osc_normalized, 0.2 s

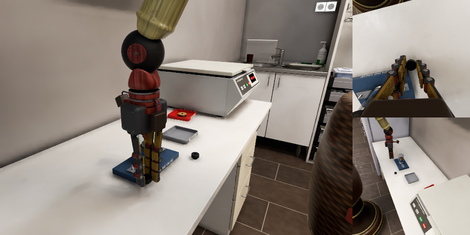R 498 -300 806, 0 0 -100, 90 44 0, 23. Base. Camera 620 134 1112, -39 -86 -34, -91 40 2

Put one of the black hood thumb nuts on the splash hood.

[0.055, -0.295, 0.047, 0.007, 0.007, 0.176, 0.72, 0.000, 0.000, 0.000]
